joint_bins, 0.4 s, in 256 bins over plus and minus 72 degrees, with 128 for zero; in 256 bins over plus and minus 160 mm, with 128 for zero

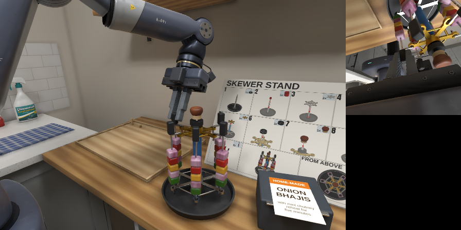R joints 21 43 60 -11 104 156, 467 -198 1121, -47 -1 -88, 5 -100 -1, 13. Torso joints 579. Base. Camera 103 -505 1272, 72 63 -30, 64 -76 -5

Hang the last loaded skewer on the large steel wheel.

128 128 128 128 128 128 53 128 128 128 128
